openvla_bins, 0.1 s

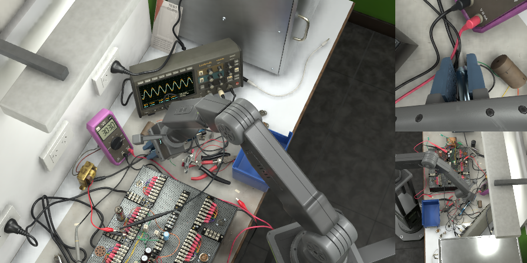R -126 53 1700, -55 38 74, -39 -90 17, 18. Camera 1557, 0 -46 -89

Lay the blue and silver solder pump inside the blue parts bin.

128 127 127 129 125 130 0
